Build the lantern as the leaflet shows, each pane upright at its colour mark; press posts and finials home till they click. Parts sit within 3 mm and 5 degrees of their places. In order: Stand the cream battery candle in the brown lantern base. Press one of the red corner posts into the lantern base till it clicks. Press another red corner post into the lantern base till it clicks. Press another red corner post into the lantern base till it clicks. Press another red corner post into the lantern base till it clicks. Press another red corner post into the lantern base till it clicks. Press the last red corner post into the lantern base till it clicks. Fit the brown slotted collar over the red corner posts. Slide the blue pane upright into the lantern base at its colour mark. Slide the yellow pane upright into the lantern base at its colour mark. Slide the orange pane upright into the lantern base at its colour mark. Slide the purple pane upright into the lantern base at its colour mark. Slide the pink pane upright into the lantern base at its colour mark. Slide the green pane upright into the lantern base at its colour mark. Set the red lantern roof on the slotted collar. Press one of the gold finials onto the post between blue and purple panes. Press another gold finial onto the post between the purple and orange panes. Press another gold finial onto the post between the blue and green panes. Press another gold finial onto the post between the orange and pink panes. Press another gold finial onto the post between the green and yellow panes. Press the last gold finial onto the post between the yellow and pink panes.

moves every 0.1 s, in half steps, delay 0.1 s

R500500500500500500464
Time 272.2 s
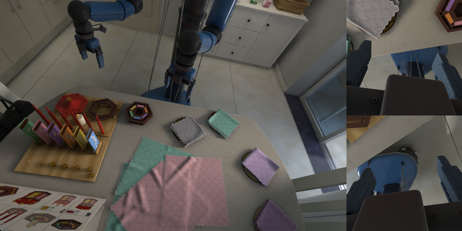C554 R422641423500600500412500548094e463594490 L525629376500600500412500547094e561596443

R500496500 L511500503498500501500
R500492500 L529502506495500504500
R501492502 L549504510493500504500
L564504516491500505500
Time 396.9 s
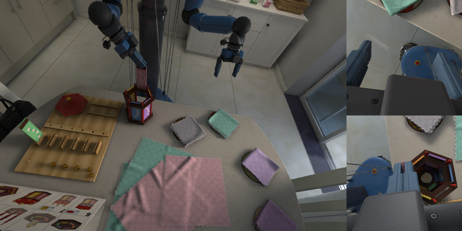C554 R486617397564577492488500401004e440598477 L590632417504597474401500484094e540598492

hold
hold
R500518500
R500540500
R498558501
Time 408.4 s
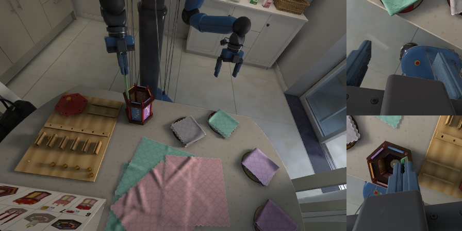C554 R470614378516591461408500461004e440599468 L590632417504597474401500484094e540598492

R500520500
R500510500
hold
hold
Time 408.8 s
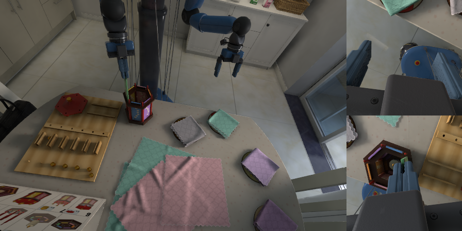C554 R470618378516591461408500461004e440599470 L590632417504597474401500484094e540598492

R500518500
R500540500
R501558502500498500500
R501570502
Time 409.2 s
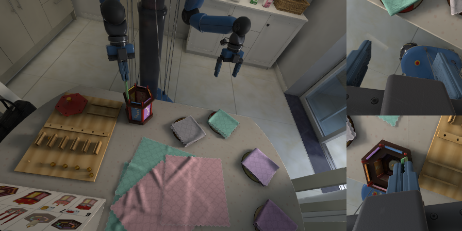C554 R470624378516591461408500461004e439598473 L590632417504597474401500484094e540598492

R500576500
R500574500
R501564502
R501556502
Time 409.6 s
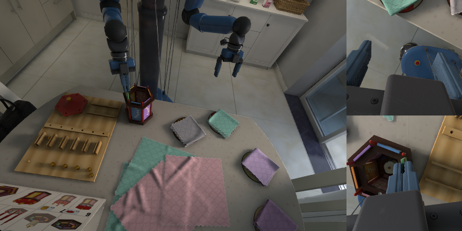C554 R470640378516591461408500461004e438598476 L590632417504597474401500484094e540598492

R500540500
R500524500
R500516500
R501516502
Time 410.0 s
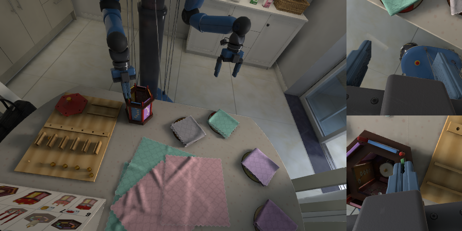C554 R470649378516591461408500461004e437598477 L590632417504597474401500484094e540598492

hold
hold
hold
R500504500500500500512
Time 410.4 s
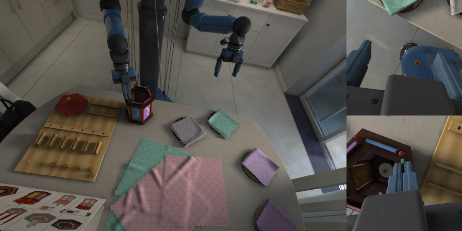C554 R470650378516591461408500461004e437598477 L590632417504597474401500484094e540598492

hold
hold
hold
hold
hold
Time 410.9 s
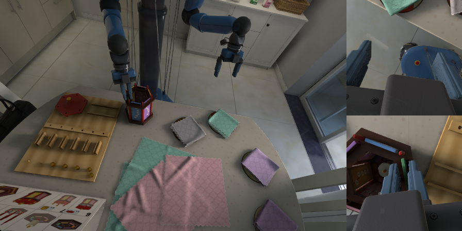C554 R470651378516591461408500461016e437598477 L590632417504597474401500484094e540598493

R498494501
R497476505
R497460509
R495452506
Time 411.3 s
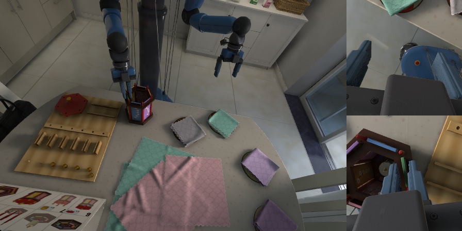C554 R470646379516590461408500461016e437598478 L590632417504597474401500484094e540598492

R490454503503504501524
R475470502504510501500
R455488504504516499500
R429508508506524498500
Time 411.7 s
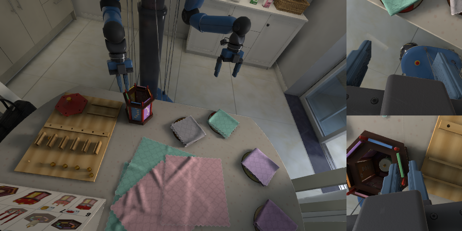C554 R464639379514591462405501467017e438598479 L590632417504597474401500484094e540598492

R409524510510532499500
R402534510511534501500
R401538510511536501500
R401540510511536501500
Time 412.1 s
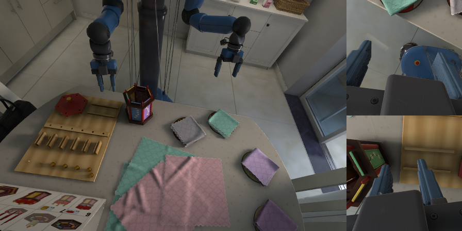C554 R446645381506594466401503489040e440597481 L590632417504597474401500484094e540598492

R401540510511536501500
R401540512510536499500
R401540512510536499500
R401538510511536501500
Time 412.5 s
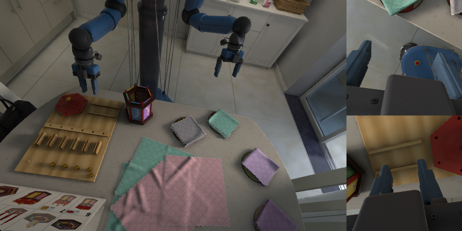C554 R421655384498596474402504520040e444598476 L590632417504597474401500484094e540598492

R401538510511534501500
R403540512511534501500
R411542511509532501500
R433538507507524502500
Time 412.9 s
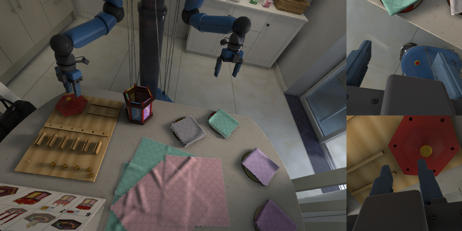C554 R400664386493598482410502544040e442599467 L590632417504597474401500484094e540598492

R459532504504516501500
R482518502
hold
R500500500501500502500
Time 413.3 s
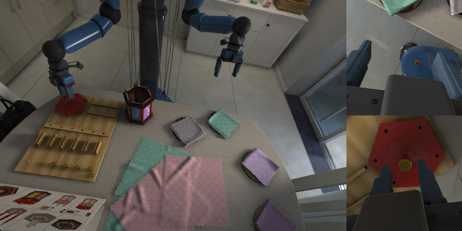C554 R395668387492598485414501551040e440599464 L589632417504597474401500484094e540598492

R500500500
R500502500
R499514498
R499528498
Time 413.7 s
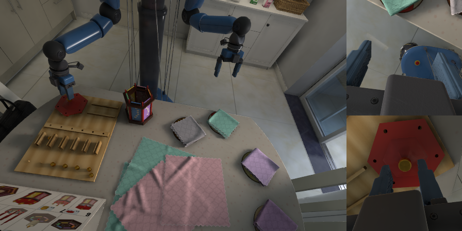C554 R395669387491598485414500551040e440599464 L590632417504597474401500484094e540598493

R498532501
R500528500
R500516500
hold
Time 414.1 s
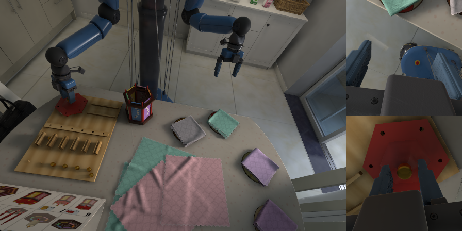C554 R394675386491598485414500551040e439599462 L590632417504597474401500484094e540598492

R501500502
R501500502500500500460
hold
hold
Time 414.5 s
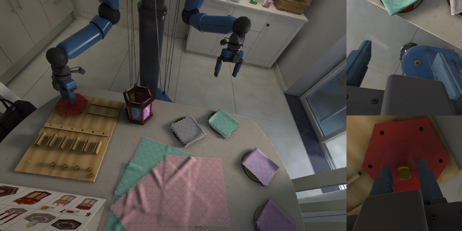C554 R394675387491598485414500551040e439599462 L590632417504597474401500484094e540598492

hold
hold
hold
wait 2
R502478499
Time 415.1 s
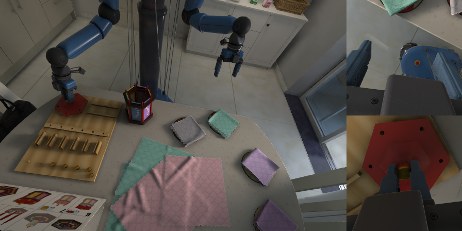C554 R394676387491598485414500551020e439599462 L590632417504597474401500484094e540598492

R504452499
R515430500500498500500
R529414499500494500500
R546414498500492500500
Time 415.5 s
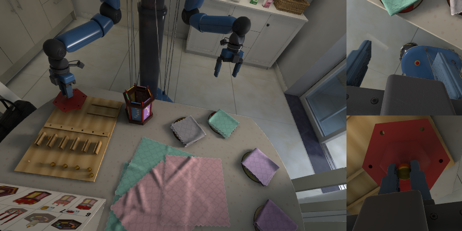C554 R398661387491598485413500549020e441599466 L590632417504597474401500484094e540598492

R560422498500490500500
R572432496500488500500
R581440497502486499500
R587448498501486497500
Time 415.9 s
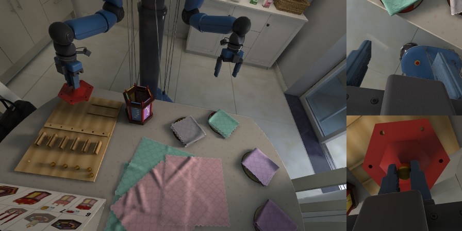C554 R413645386492598484409499541020e443599471 L590632417504597474401500484094e540598493

R593456496499486498500
R595464495500484500500
R597468495500482500500
R597468496499484498500
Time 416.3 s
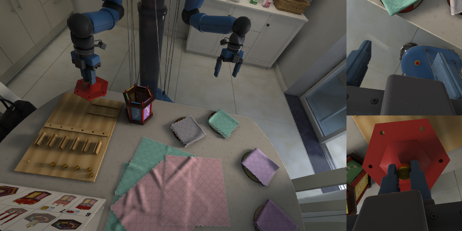C554 R434637386494598484405499530020e441598473 L590632417504597474401500484094e540598493

R597468496499484498500
R599470494501484497500
R599470494501484497500
R597470496499484498500
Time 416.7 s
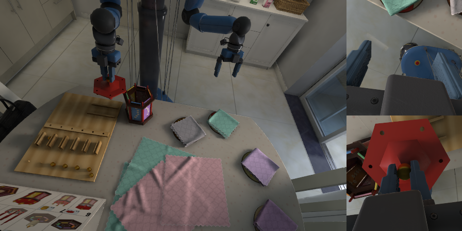C554 R455630385496599483402500518020e440599468 L590632417504597474401500484094e540598493

R599470496500484500500
R593476496500484500500
R585484496501486497500
R566500496501488497500
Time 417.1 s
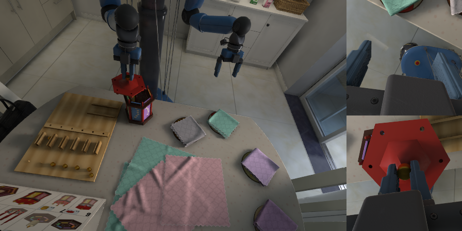C554 R476625385498599483400500507020e444599460 L590632417504597474401500484094e540598493

R543516497
R521530500500496500500
R508532499
R502520499
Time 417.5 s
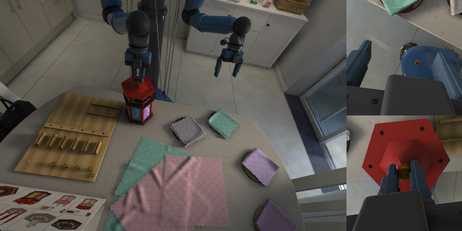C554 R482630384499599483400500503020e444598459 L590632417504597474401500484094e540598492

R500506500
hold
hold
R500500500
R500504500
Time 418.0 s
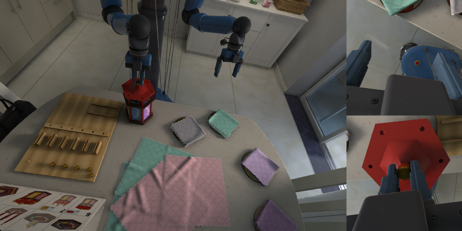C554 R482631384499599483400500503020e444598460 L590632417504597474401500484094e540598492

R500508500
R501510502
R501510502
R500508500
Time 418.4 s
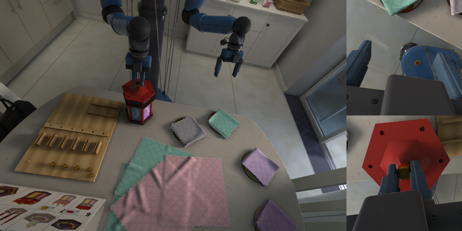C554 R482633384499599483400500503020e444599460 L590632417504597474401500484094e540598492

R500508500
R500508500
R500510500
R498510501
